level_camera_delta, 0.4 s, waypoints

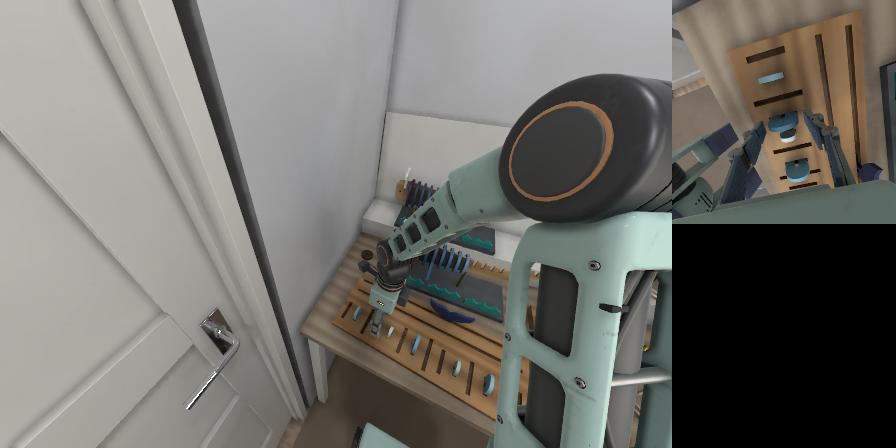R 129 642 336, 0 100 -1, 52 0 85, 67. Base. Camera 699, 0 64 76, 100 0 0

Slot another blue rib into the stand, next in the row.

R499515500501500501479 B500500500
